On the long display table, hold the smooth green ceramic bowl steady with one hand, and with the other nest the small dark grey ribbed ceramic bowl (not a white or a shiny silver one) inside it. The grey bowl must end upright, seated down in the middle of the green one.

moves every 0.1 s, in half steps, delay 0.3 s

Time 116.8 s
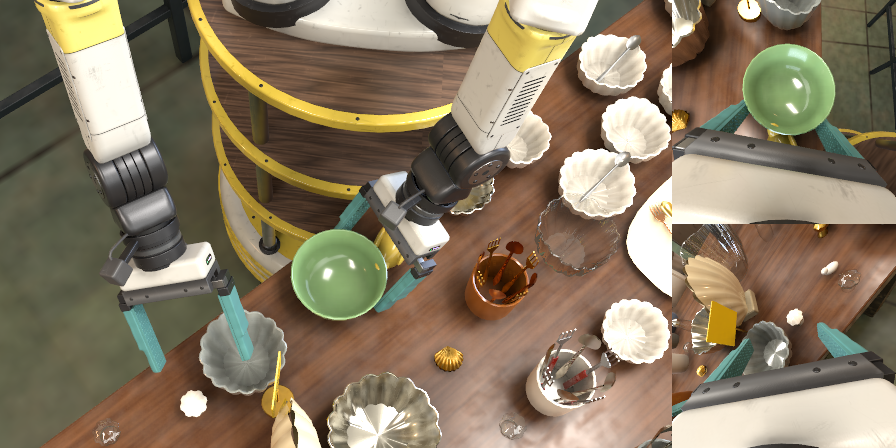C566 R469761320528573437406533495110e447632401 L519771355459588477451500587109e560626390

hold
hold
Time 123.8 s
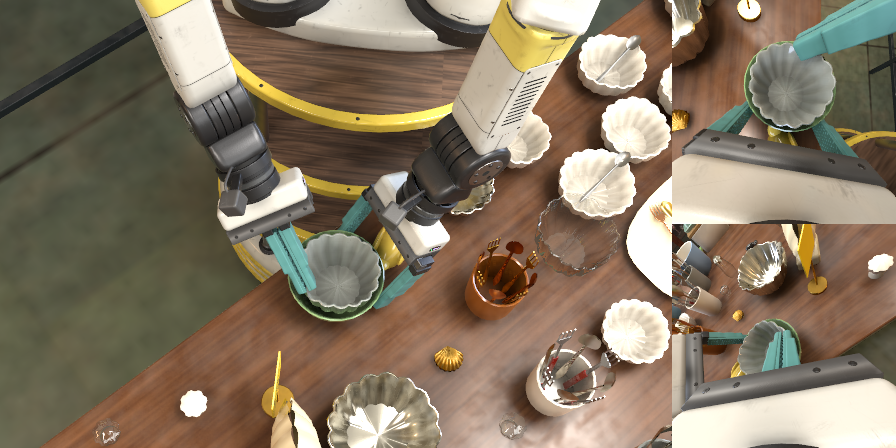C566 R502758345541572444409529470002e461625404 L520771355459588477451500587099e561626390

hold
hold
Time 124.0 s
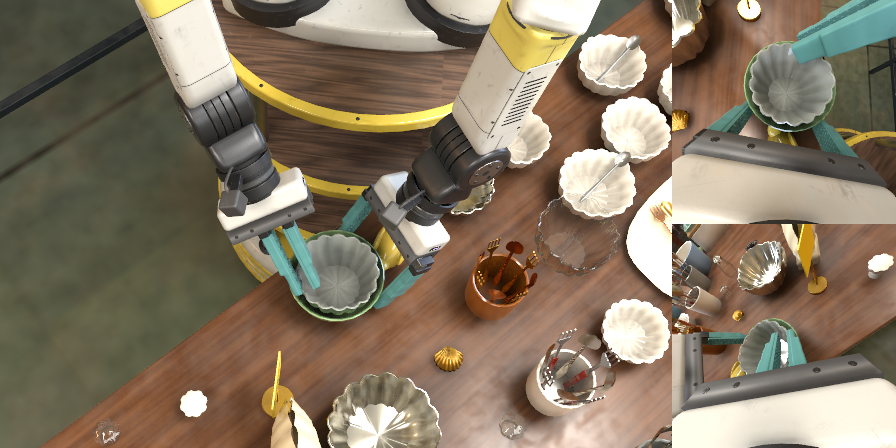C566 R502759345541572444409528470013e461625404 L520771355459588477451500587099e561626390

R495492507
R491482511
R485466519 L500498503499500501509
R478450526
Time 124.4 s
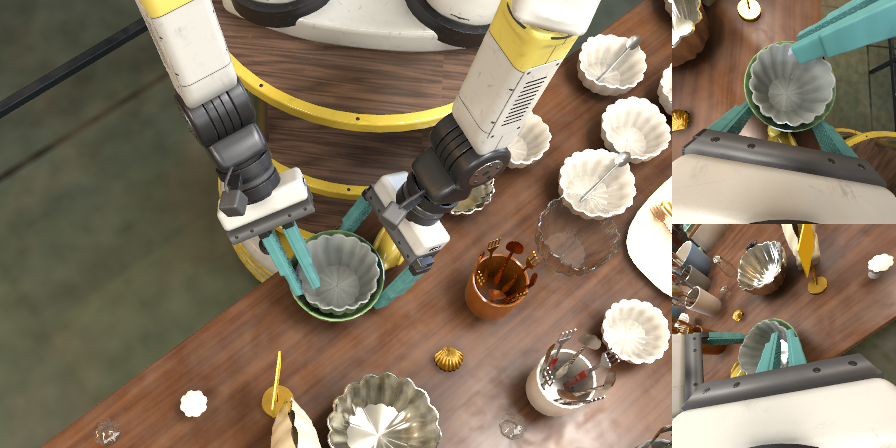C566 R502758345541572444409528470013e461625404 L520771355459588477451500587099e561626390

R473430527
R472416523
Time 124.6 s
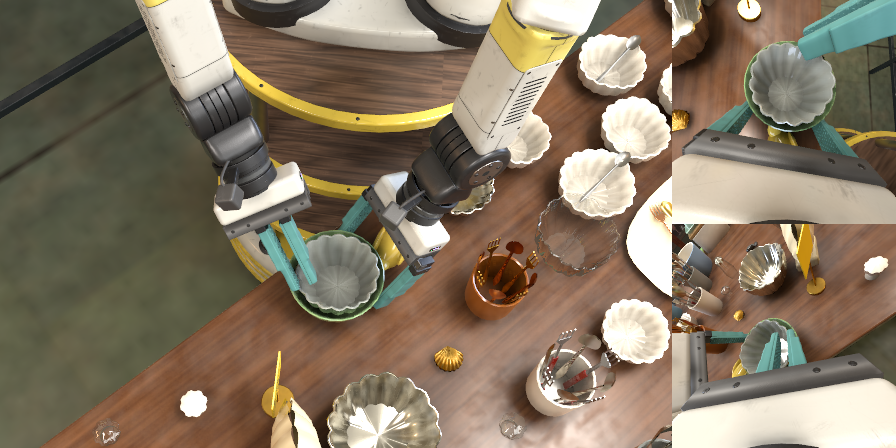C566 R500756346541572444409528470013e460623406 L520771355458588477451500587099e561626390

R471410521
R472414520 L500500500500500500500
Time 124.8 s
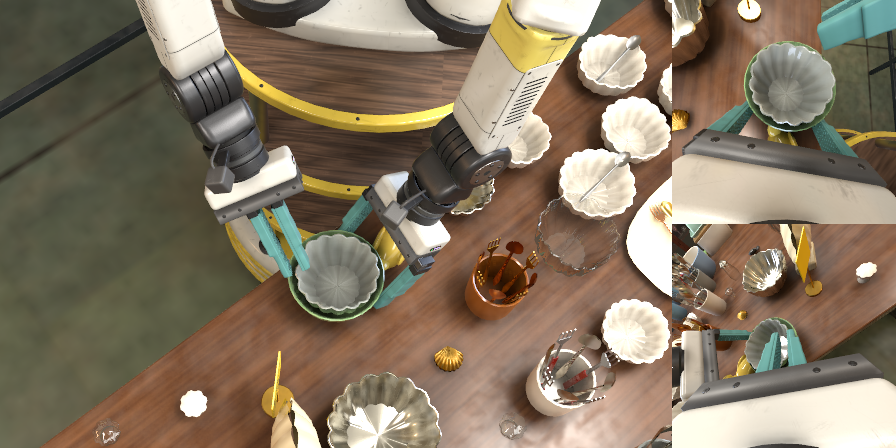C566 R497750349541572444409528470013e459619413 L520771355458588477451500587099e561626390

R480436516
R488462511
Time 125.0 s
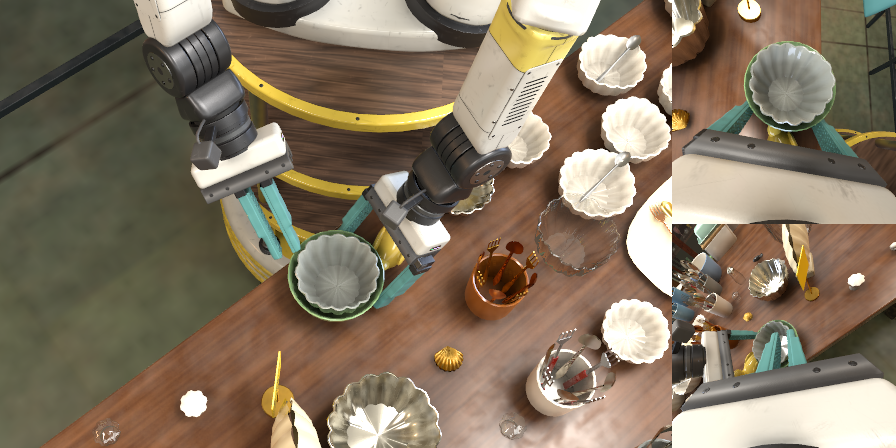C566 R494740351541572444409528470013e459613426 L520771355458588477451500587099e561626390

R494482505
hold
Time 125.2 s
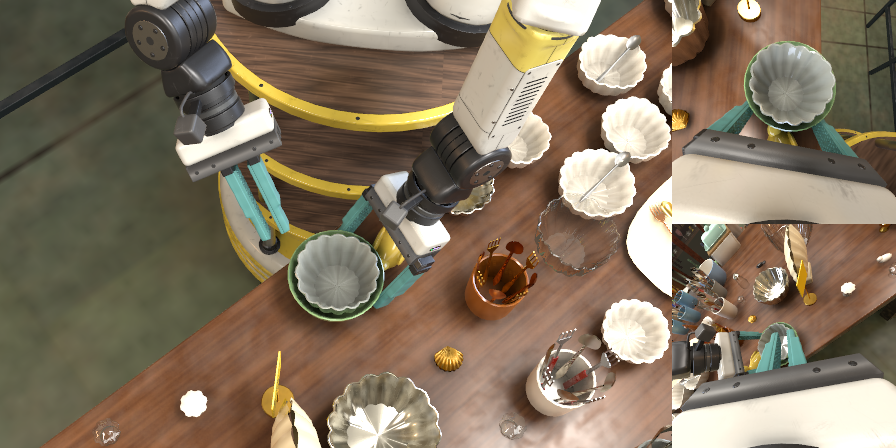C566 R491731353540572444409528470013e461609438 L520771355458588477451500587099e561626390

L501498501500500500509
L500498503
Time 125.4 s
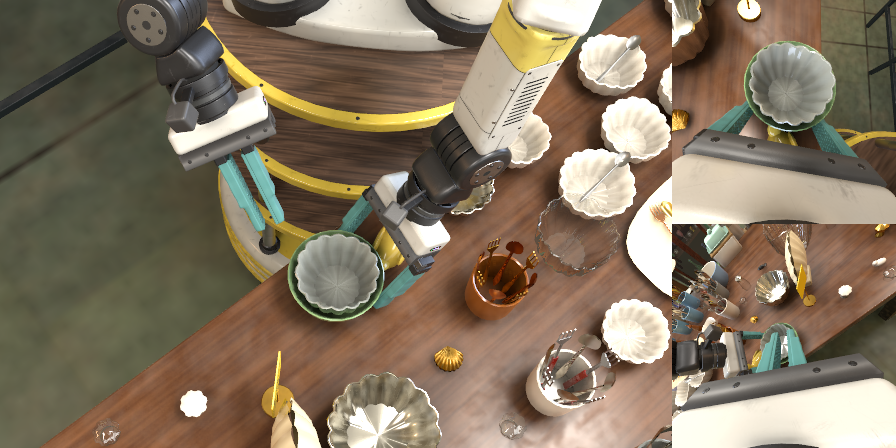C566 R490728354541572444409528470013e463607444 L520771355458588477451500587099e561626390

hold
hold
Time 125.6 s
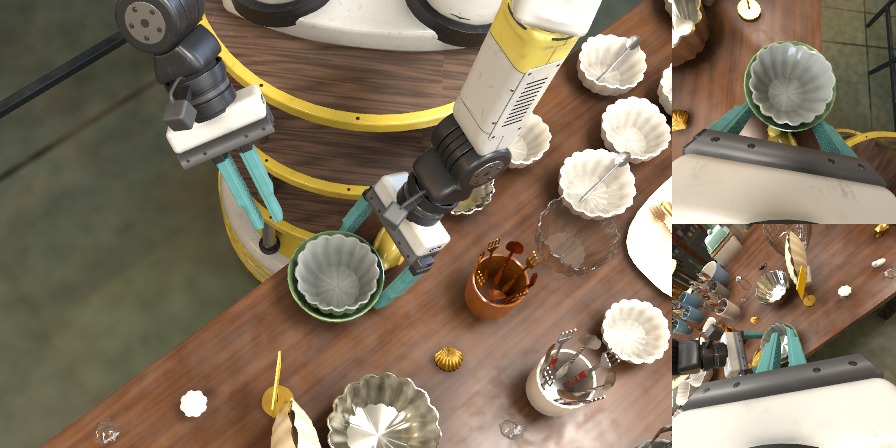C566 R490727354541572445409528470013e463607445 L520771355458588477451500587098e561626390

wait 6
R501498501500500500540 L501498501500500500512
R501498501500500500540
R501498501500500500540
R500500503500500500540
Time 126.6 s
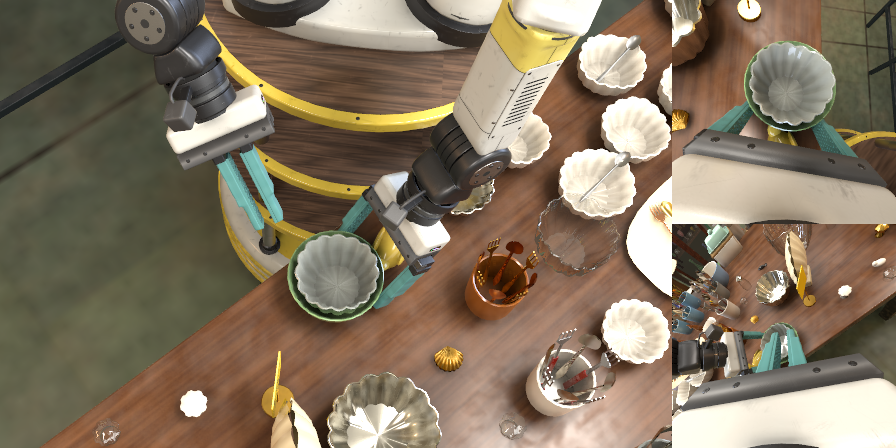C566 R490727354541572445409528470013e463607444 L520771355458588477451500587098e561626390

R500500503500500500540 L500500503
R500498503500500500540
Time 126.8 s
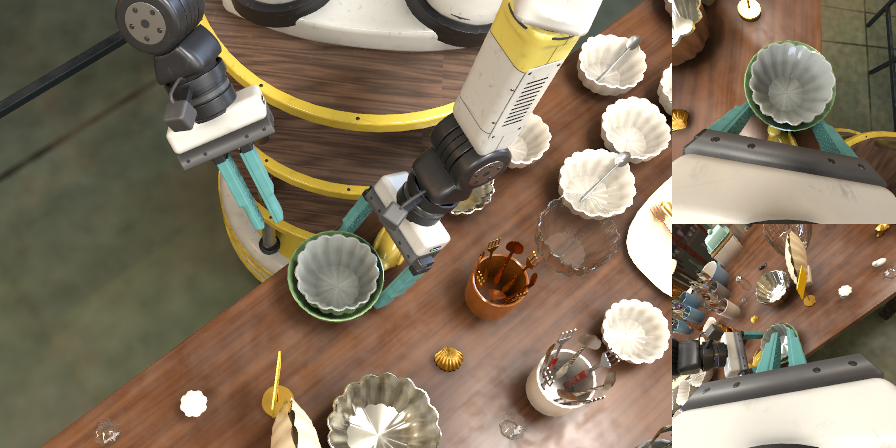C566 R490727354541572445409528470013e463607444 L520771355458588477451500587099e561626390

R501498501500500500540
R501498501500500500540
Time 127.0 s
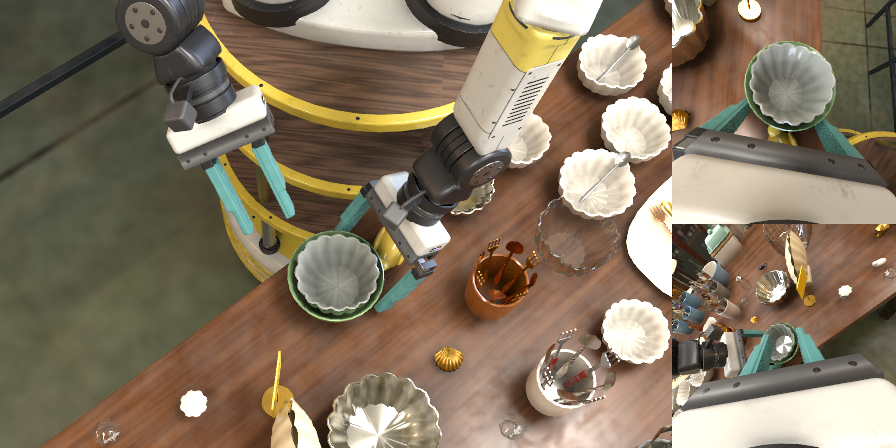C566 R490727354541573445409528470052e463607444 L520771355458588477451500587110e561626390

R501500501500500500540
R500500503500500500539
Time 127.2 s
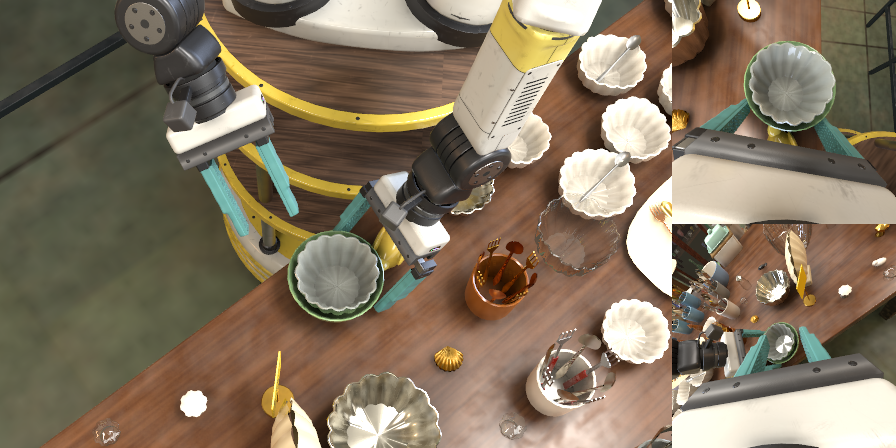C566 R490728354541573445409529470053e463607444 L519771355458588477451500587110e561626390

hold
hold
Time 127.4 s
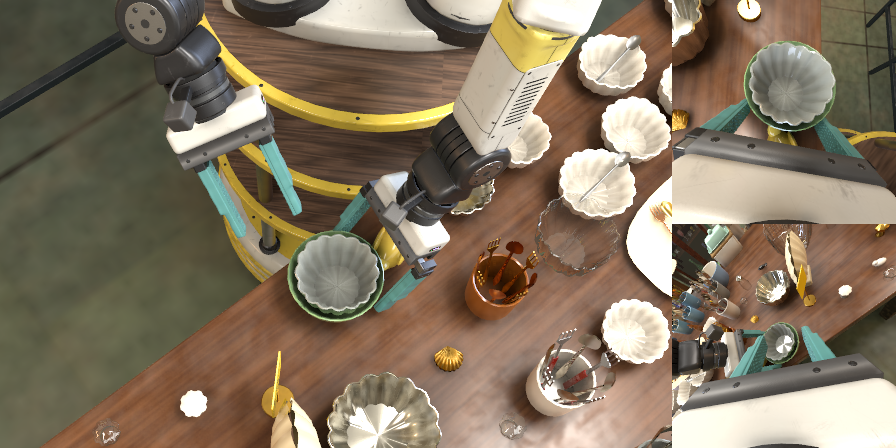C566 R490727354541573445409529470071e463607444 L519771355458588477451500587110e561626390

R501498501
hold
